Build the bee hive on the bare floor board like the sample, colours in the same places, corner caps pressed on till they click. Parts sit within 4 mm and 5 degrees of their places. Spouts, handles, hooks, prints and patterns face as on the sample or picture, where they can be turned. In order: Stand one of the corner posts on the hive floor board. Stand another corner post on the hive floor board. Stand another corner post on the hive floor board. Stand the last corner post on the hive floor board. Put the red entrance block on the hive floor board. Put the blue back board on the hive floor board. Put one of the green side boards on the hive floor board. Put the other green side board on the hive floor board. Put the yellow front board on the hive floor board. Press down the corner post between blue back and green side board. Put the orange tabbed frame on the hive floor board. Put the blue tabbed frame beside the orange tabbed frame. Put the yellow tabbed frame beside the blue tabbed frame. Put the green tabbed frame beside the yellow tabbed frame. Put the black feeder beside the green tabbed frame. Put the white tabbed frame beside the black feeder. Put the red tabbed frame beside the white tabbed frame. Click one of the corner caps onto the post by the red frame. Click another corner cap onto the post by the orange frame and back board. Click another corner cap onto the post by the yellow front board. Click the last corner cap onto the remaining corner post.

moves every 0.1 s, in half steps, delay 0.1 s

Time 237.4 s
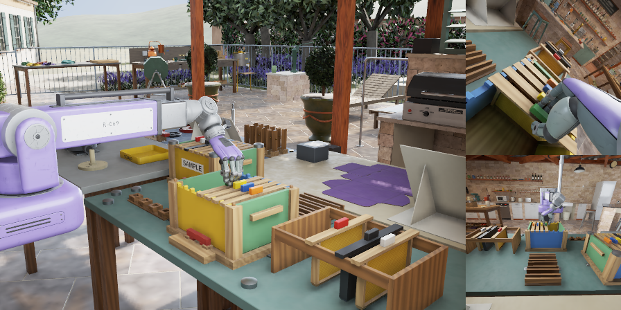C514 R499605588498600500571502430023t515522623i523561622m504559622r488566619l472567608e461554586

hold
R504488495r500501500
R505472494r500500501
R507446492i500501500r500500501
R509428489r500500499l500501500
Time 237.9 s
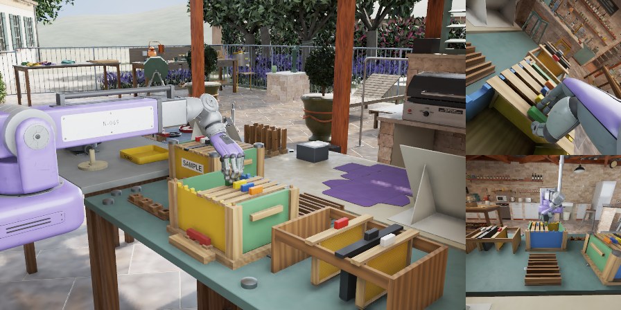C514 R500602587497600500571502430023t515522623i523560622m504559623r487567619l472567608e461552586

R536442465501502498500t500502500i500503500m500502500r500500499
R565470437t500504500i499504501m500506500
R586496418t500506499m500507500r500500501
R590506414498502499500i499503500
R590512414498504499500i499501500
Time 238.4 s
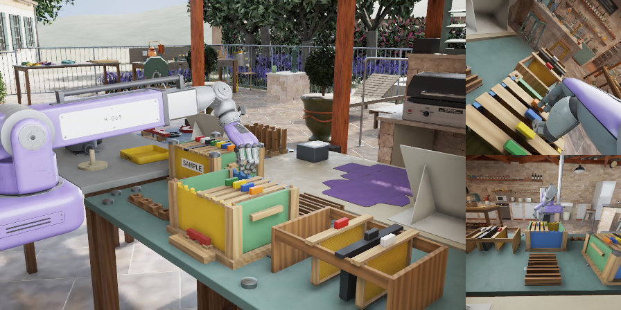C514 R513593575498600501571503429024t515526622i522565623m504565623r487567619l472568608e470544578

R590512414i499501500
R591514412500504497500t500501500
R590512414
R589514415498502496500
R589514415497502497500
